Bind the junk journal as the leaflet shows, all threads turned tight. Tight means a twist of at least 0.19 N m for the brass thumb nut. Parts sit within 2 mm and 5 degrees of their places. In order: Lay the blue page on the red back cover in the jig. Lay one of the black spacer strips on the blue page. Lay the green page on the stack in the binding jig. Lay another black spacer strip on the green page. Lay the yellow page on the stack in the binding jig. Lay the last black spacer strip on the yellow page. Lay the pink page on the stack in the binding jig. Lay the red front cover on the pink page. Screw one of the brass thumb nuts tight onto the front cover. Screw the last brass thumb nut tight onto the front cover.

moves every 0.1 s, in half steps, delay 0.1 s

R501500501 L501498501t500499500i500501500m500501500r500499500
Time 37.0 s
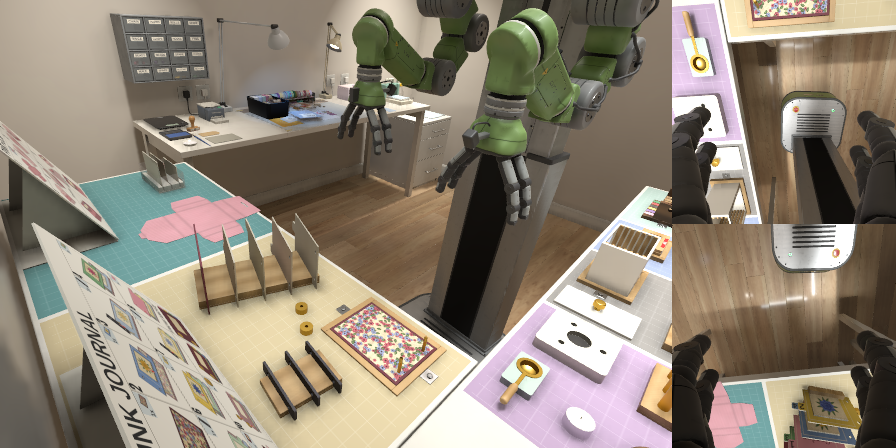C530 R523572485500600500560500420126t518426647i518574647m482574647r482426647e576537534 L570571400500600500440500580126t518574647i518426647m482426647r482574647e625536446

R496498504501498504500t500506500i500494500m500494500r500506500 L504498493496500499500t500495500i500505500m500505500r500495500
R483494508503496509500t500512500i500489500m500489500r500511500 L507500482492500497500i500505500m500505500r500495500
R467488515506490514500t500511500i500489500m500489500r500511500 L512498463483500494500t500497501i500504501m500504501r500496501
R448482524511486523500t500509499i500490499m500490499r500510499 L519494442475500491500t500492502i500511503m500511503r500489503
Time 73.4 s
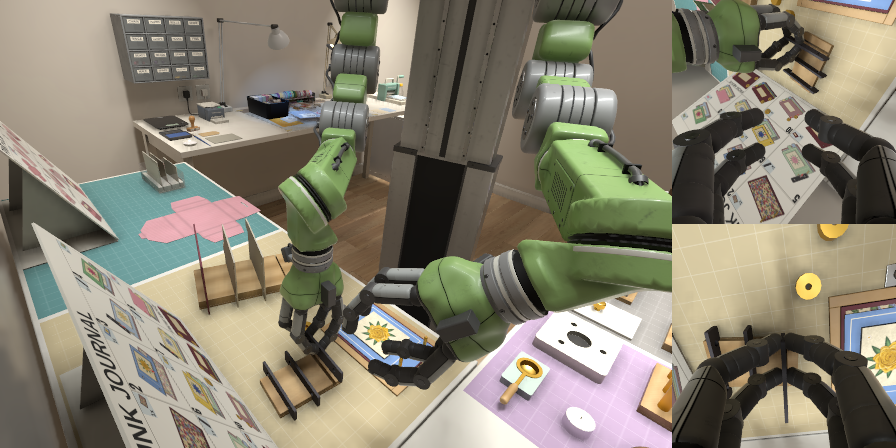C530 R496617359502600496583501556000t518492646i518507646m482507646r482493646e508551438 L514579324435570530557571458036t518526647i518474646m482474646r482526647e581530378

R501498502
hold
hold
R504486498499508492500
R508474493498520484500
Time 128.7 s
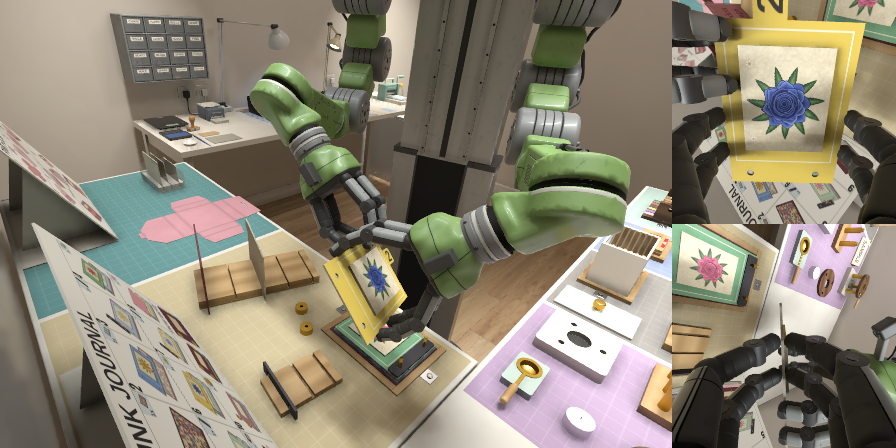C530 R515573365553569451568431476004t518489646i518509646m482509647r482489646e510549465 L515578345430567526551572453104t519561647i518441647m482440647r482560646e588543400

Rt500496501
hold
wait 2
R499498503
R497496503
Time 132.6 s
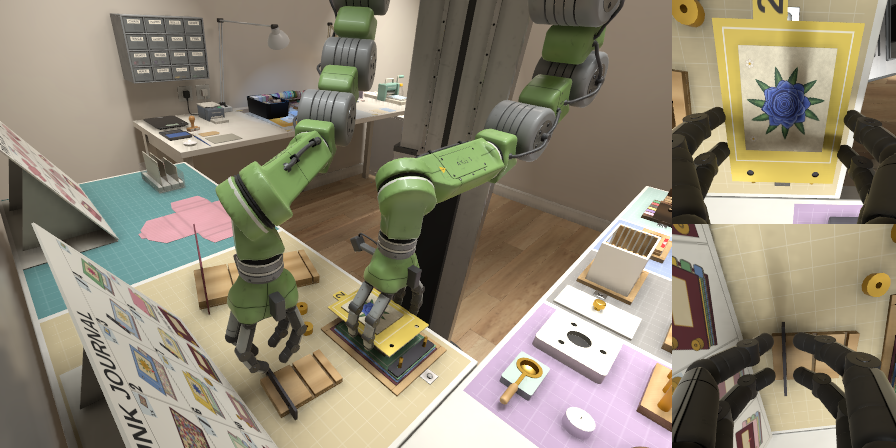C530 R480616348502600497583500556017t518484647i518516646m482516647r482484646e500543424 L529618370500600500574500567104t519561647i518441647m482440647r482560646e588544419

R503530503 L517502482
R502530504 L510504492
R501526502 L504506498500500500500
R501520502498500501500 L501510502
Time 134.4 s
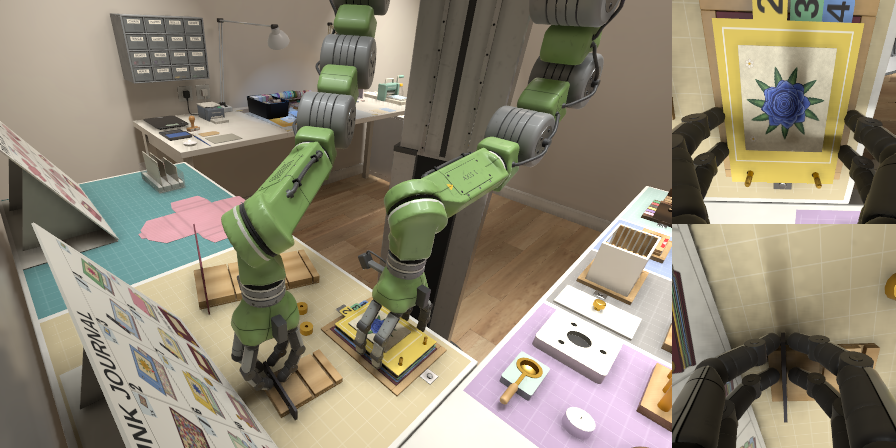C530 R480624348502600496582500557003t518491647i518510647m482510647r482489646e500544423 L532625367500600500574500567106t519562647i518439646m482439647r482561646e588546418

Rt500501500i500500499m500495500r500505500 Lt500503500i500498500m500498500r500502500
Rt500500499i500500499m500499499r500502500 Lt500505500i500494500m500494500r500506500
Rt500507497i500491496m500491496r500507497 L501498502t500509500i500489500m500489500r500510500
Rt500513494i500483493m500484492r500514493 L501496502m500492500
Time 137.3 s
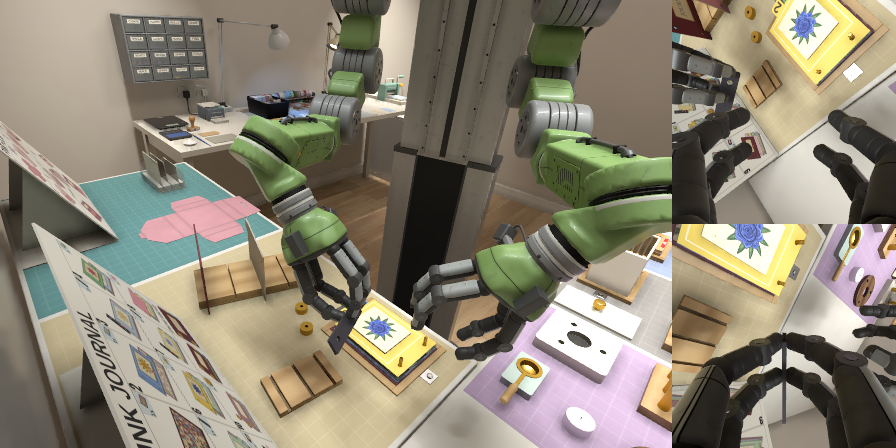C530 R512590351552575459572436474000t518494647i518508647m482507646r482493646e505551451 L536583335441578519576562482063t519544647i518465647m482465647r482534647e591537395

R517488504498514486500 L421464487488542524500t500489500i500505500m500505500r500495500
L435490501491526515500t500488500i500504500m500504500r500496500
L457506507494512507500t500499499i500503499m500503499r500498499
L478510509t500497499i500509498m500509498r500491498
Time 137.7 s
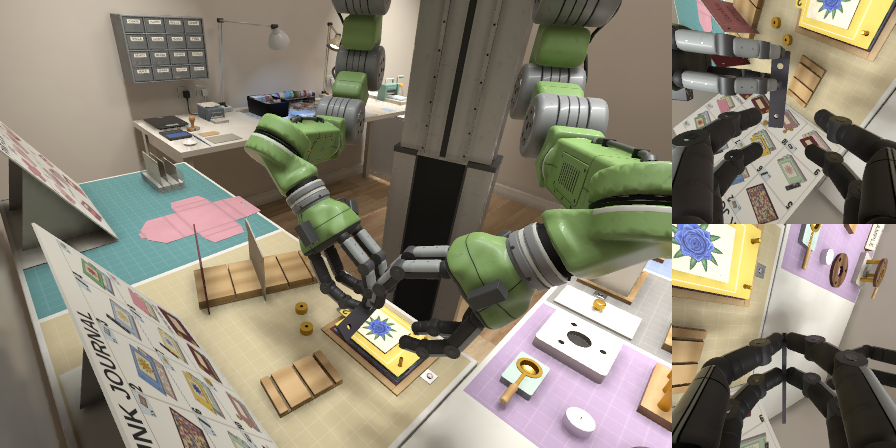C530 R515588351554570454564430469000t518494647i518508647m482507646r482493646e506552453 L520578332436571531558570458042t518531647i518473647m482473647r482527647e585535387

L492506508t500497500i500501500m500501500r500499500
hold
Lt500496500
Li500503499m500503499r500497499
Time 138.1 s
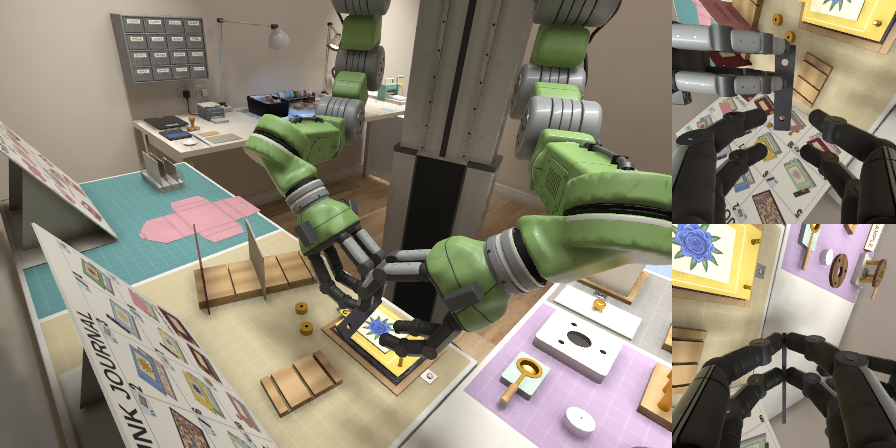C530 R516588351554570454564430469000t518494647i518508647m482507646r482493646e506552453 L518579333436571530557570457037t518528647i518475646m482475646r482525646e585536387

Lt500498500i500499500m500499500r500501500
hold
R501500502
L502498504
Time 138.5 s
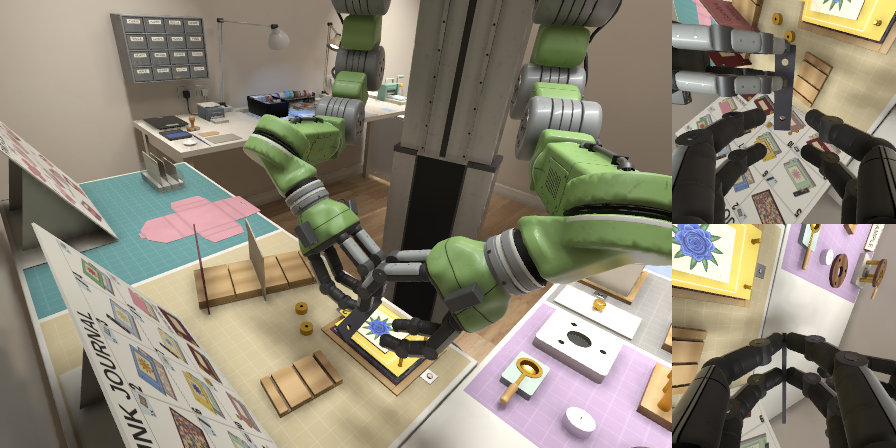C530 R515588351555570454564430469000t518494647i518508647m482507646r482493646e506552453 L518579333436571530557570458035t518526646i518475646m482475646r482526646e585536387

hold
hold
hold
B496499498
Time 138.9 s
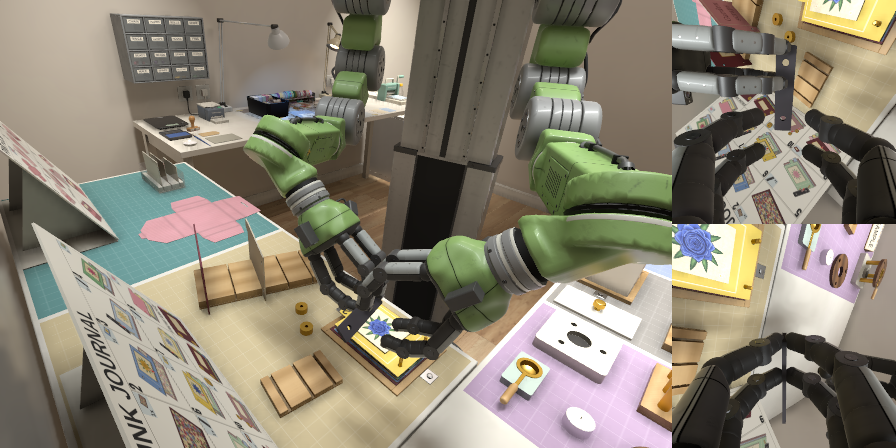C530 R516588351555570454564430469000t518494647i518508647m482507646r482493646e506552453 L519579333436571530557570458035t518526647i518475646m482474646r482526646e585536387

B485496490
B470492481
B457489473
B448487468
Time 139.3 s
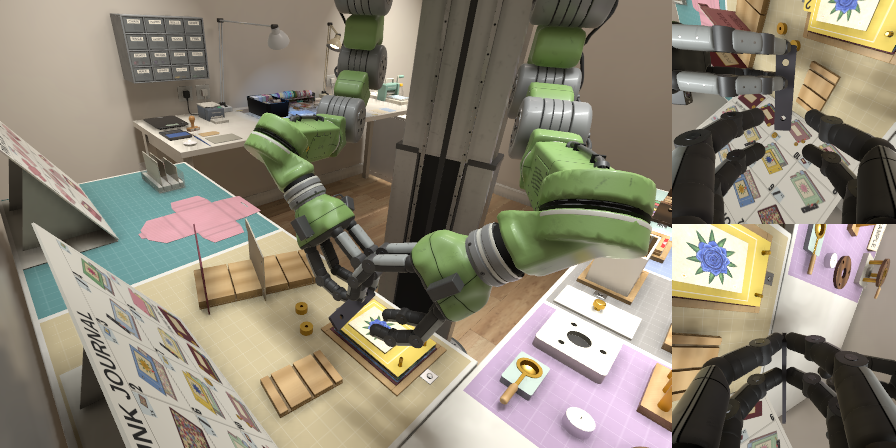C530 R513589363552570452562430466000t518494647i518508647m482507646r482493646e509552468 L515580345438570534555570455035t518526647i518475646m482474646r482526646e585536398

B447487467
B454489471
B466492478
B481495487
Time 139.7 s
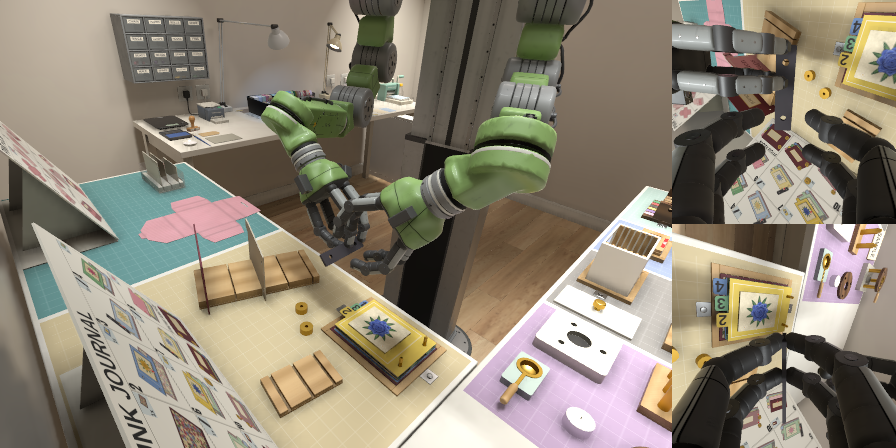C530 R511587392548569446559429462000t518494647i518508647m482507646r482493646e515552492 L512578374441571538551570449035t518526647i518475646m482474646r482526646e584536415

R496508481
hold
hold
hold
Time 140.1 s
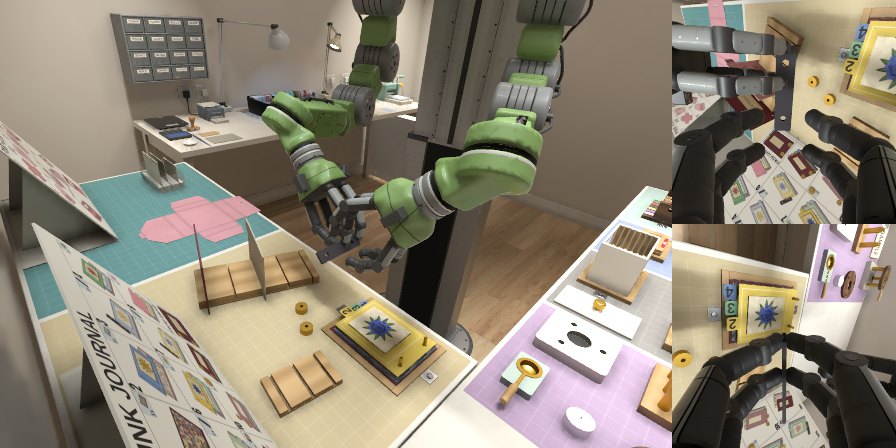C530 R510589390547570447559430460000t518494647i518508647m482507646r482493646e516552493 L510580372441571539551570450035t518526647i518475646m482474646r482526646e584536417

hold
hold
hold
hold
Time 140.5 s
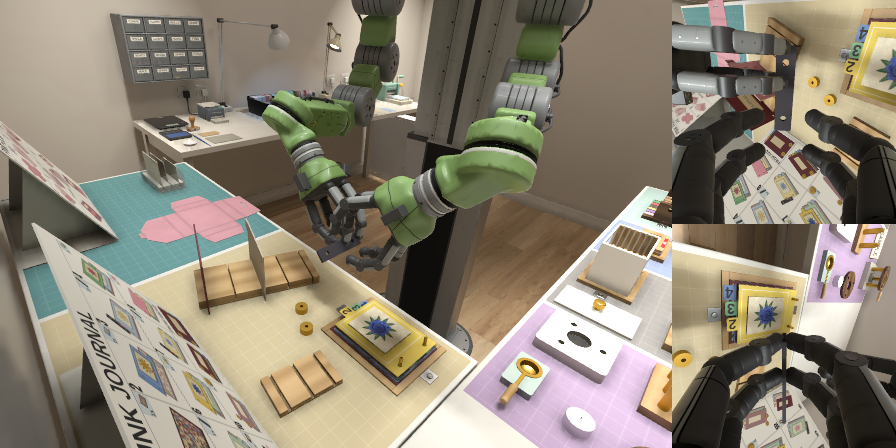C530 R510588392547570446559430461000t518494647i518508647m482507646r482493646e516552494 L511579374441571539551570450035t518526647i518475646m482474646r482526646e584536417

hold
hold
Ri500480490m500481491r500519490 L497504507
L491508512500502500500
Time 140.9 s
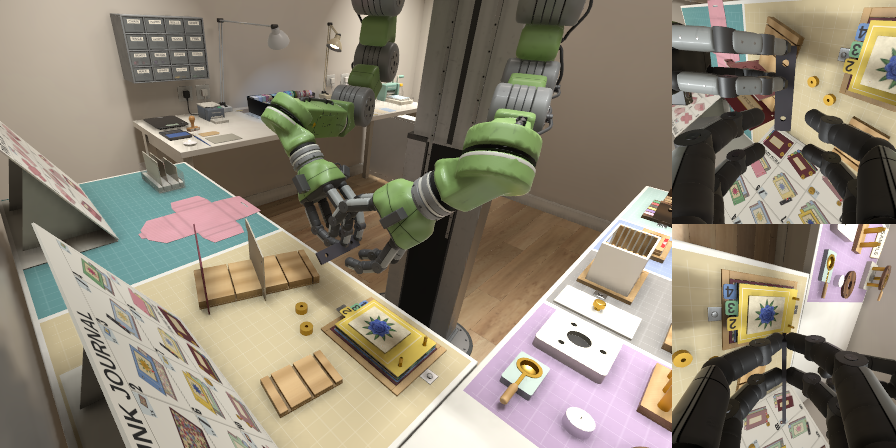C530 R510589391547570447559430460000t518494647i518508647m482507646r482493646e516552494 L510580373441571539551570450035t518526647i518475646m482474646r482526646e584536417

L484516516500504500500
L478524518500504500500
L476528519500504500500
L477526516
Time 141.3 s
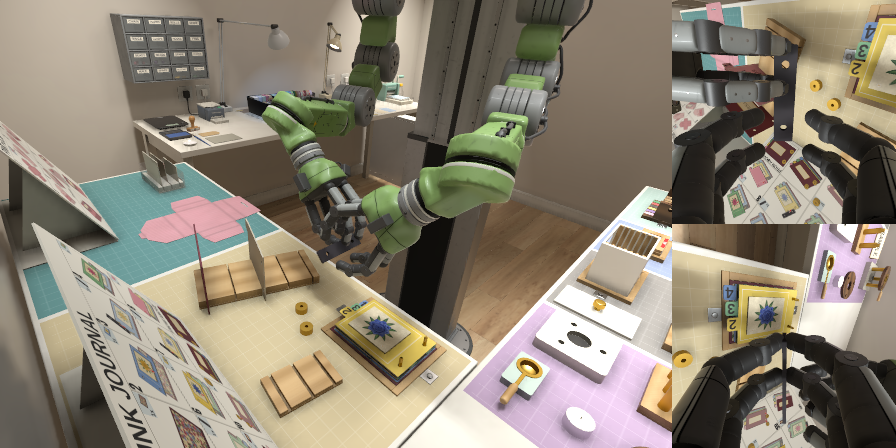C530 R510588392547570446559430460000t518494647i518508647m482507647r482493646e516552494 L506585377442570541549570449035t518526647i518475646m482474646r482526646e582538417

L484520512
L490512511
L495506508500500500500
R502498503
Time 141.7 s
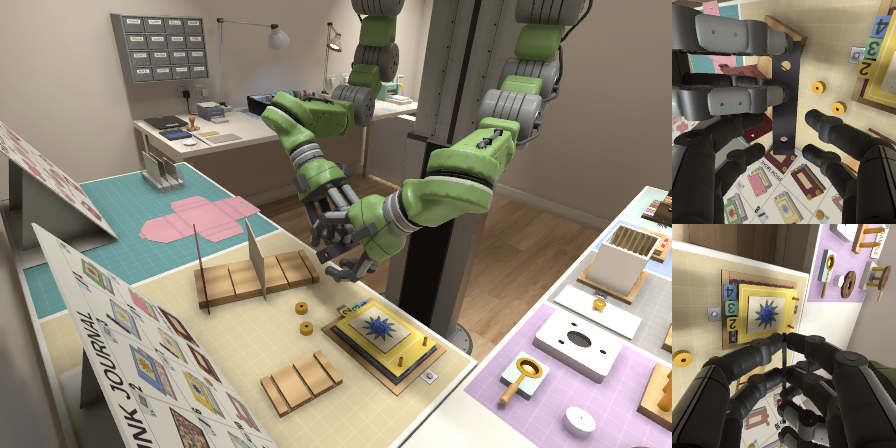C530 R510588391547570446559430460000t518494647i518508647m482507647r482493646e516552494 L503588378443570542549570448035t518526647i518475646m482474646r482526646e580539418

hold
L501498502t500497500i500503500m500502500r500498500
Lt500495500i500505500m500505500r500496500
L500498504t500495500r500496500
Lt500495500i500505500m500505500r500496500
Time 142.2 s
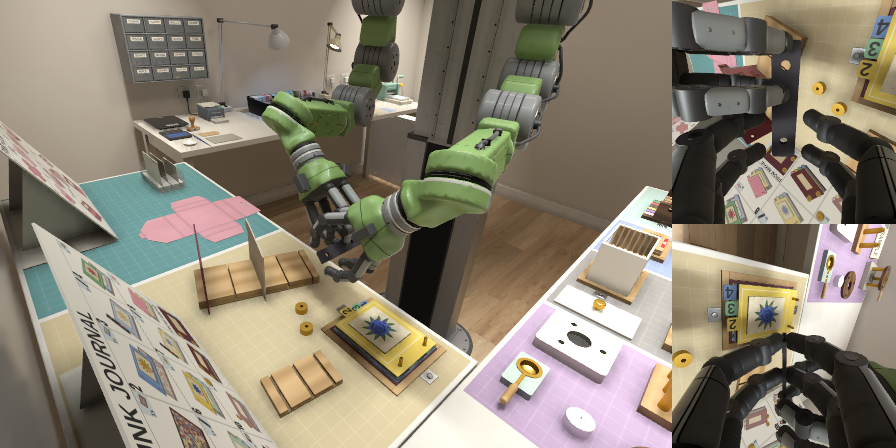C530 R510588391547570446559430460000t518494647i518508647m482507647r482493646e516552494 L503588378443570542549570448028t518522646i518478646m482477646r482524646e580539418

Lt500495500i500505500m500505500r500496500
Lt500495500i500505500m500505500r500496500
Lt499500500i500505500m500505500r500496500
Lt500501500i500500499m500502500r500496500
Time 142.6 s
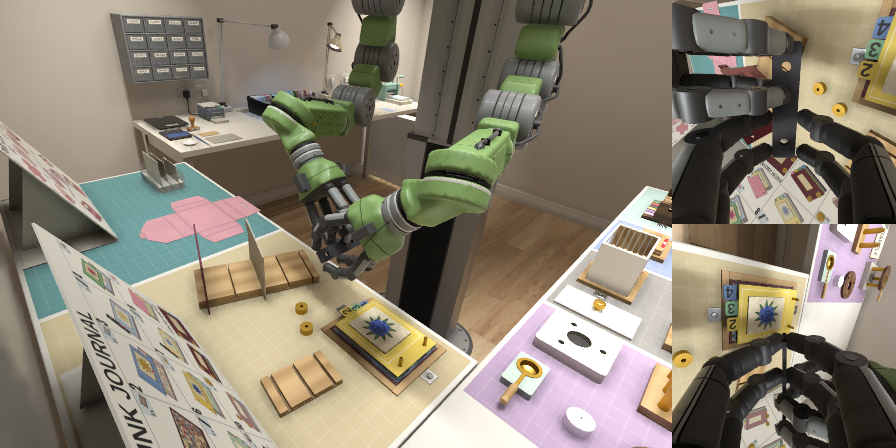C530 R510588392547570446559430460000t518494647i518508647m482507647r482493646e516552494 L503588379443570542549570448020t518519647i518483647m482483647r482519647e580539418

Lt500499499i500501499r500501500
Lt500494498i500506498m500505498r500495498
Lt500491497i500512496m500511496r500490496
Lt500491497i500512496m500512495r500489496
Lm500511496r500490497
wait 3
L501500502
hold
L501498502
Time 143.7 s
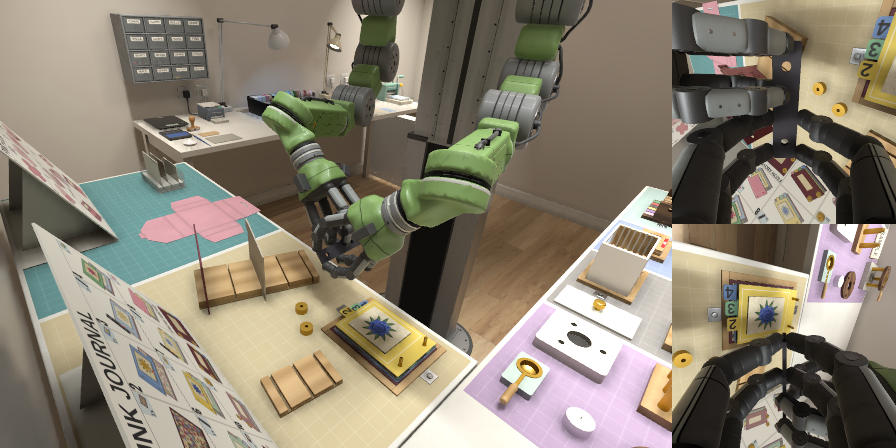C530 R510588391547570446559430460000t518494647i518508647m482507647r482493646e516552494 L503588379443570542549570448017t518517646i518484646m482484646r482518646e580539418

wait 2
Rt500511495i500485493m500485493r500515493
Rt500504498i500495498m500495498r500505498
Rt500499500i500501500m500501500r500499500
Rt500499500i500501500m500501500r500499500
Rt500498500i500501500m500501500r500498500
Rt500498500i500502500m500502500r500498500
Rt500494499i500505499m500505499r500495499
Rt500492500i500507500m500508500r500493500
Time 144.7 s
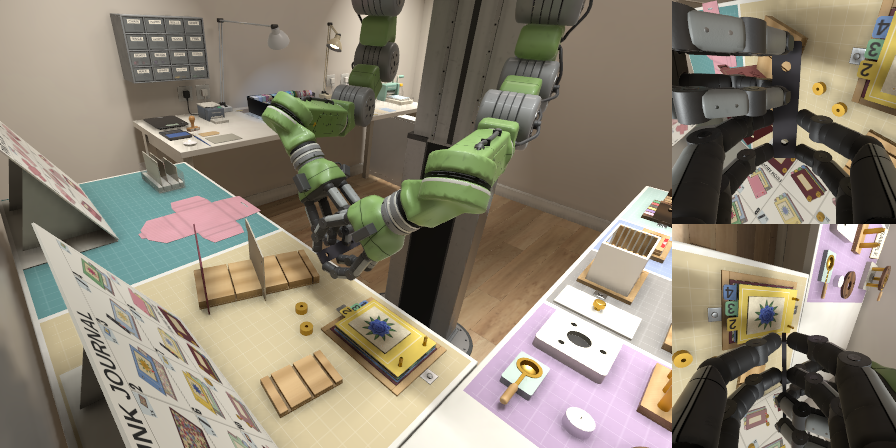C530 R510588391547570446559430460007t518489647i518512647m482511647r482489646e516552494 L503588378443570542549570448017t518517646i518484646m482484646r482518646e580539418

Rt500494500i500505500m500506500
Rt500497500
hold
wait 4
R500496504
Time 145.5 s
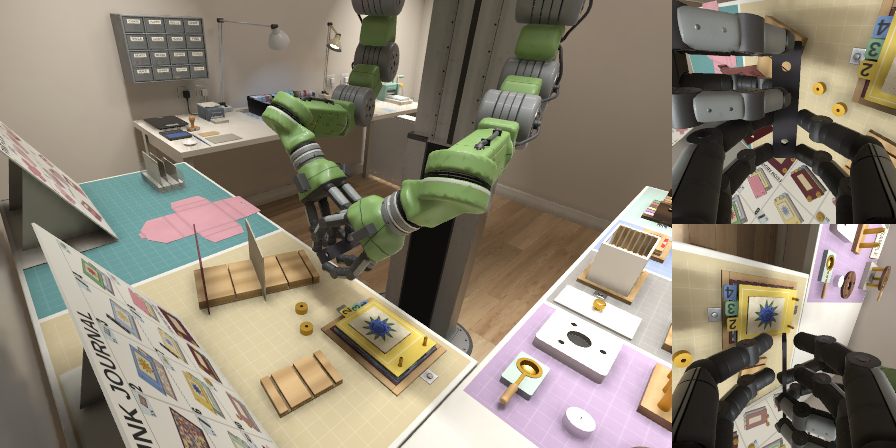C530 R510588391547570446559430460018t518483647i518517647m482517647r482483647e516552494 L503588379443570542549570448017t518517646i518484646m482484646r482518646e580539418

R497494507
R491486512 L503502501
R484476521501498502500 L505504497
R469470530501492506500 L511510491498500497500
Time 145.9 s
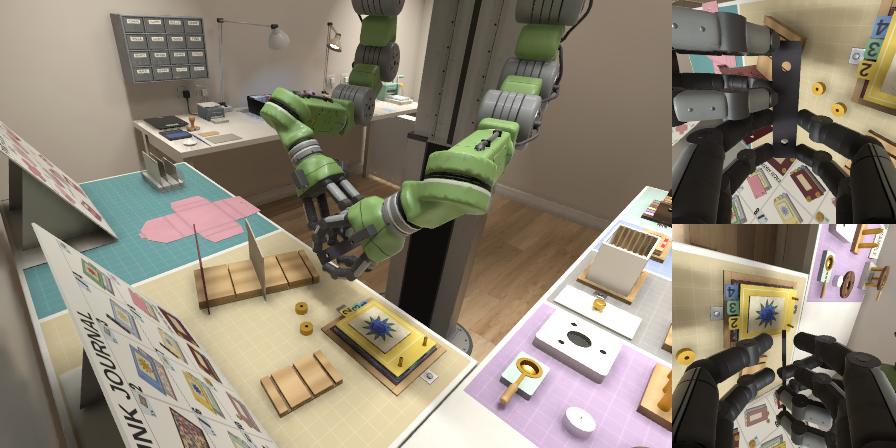C530 R508586394547570447559430460018t518483647i518517647m482517647r482483647e516551495 L503589378443570542549570448017t518517646i518484646m482484646r482518646e581539417

R451472539504484514500 L520518483493502492500
R433484544508470525500 L535528472484502481500
R421496547513454537500 L547534462478504471500
R412506548516444546500 L558540454471504464500
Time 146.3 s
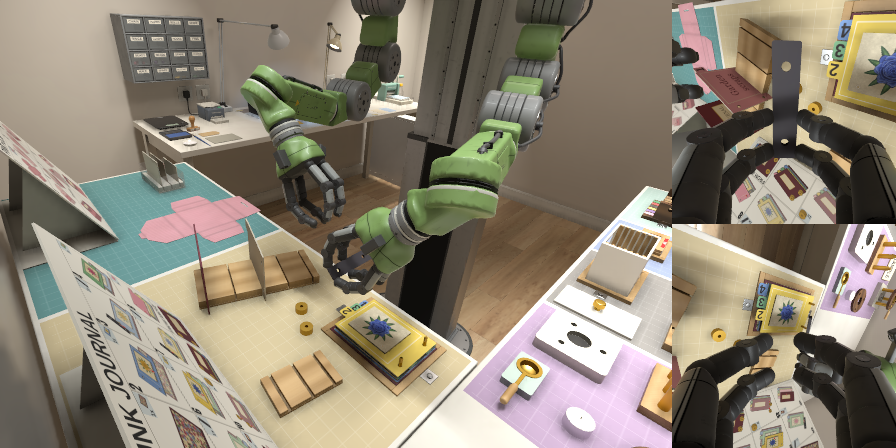C530 R495582403544581460578444472018t518483647i518517647m482517647r482483647e510546491 L510595372453581535556558441017t518517646i518484646m482484646r482518646e580539416

R409514550516440551500 L565546449466504458500
R407516551515438552500 L568548450463506454500
R410514551516438551500 L566548451464506456500
R416514550517442548500 L561550457469504460500
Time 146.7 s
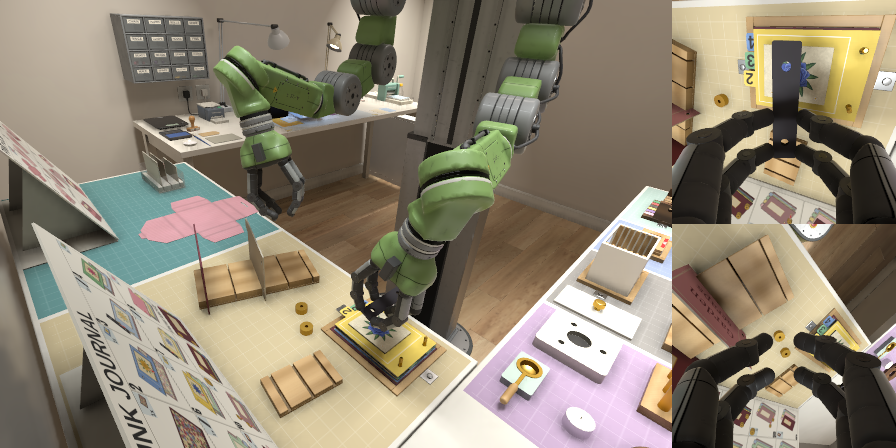C530 R474586414523596485597478508018t518483647i518517647m482517647r482483647e504543485 L525606360482597514566523428017t518517646i518484646m482484646r482518646e579541416

R423516546518446543500 L551552465473504467500
R444516535515460533500 L533546478481502479500
R465516523511474522500 L517538490488502488500
R484512512507486512500 L508524498494500494500
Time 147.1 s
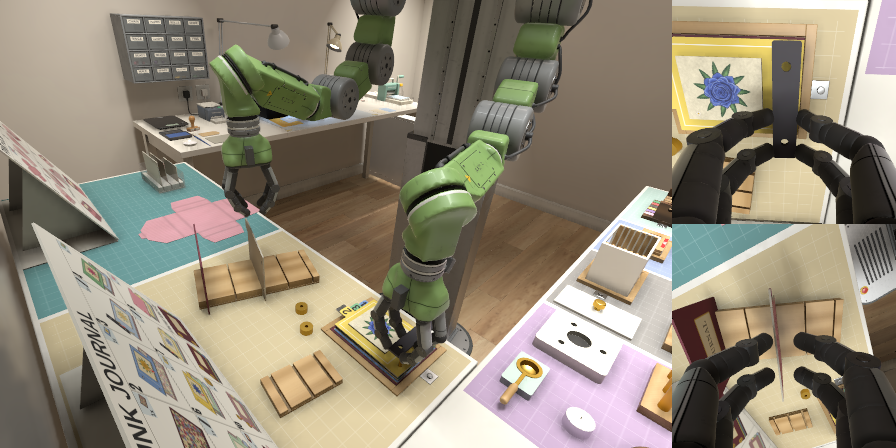C530 R461590422502600499593498536018t518483647i518517647m482517647r482483647e504546484 L533616354499600501567501425017t518517646i518484646m482484646r482518646e578544416

R496506505 L503510501
L501502502
hold
hold
hold
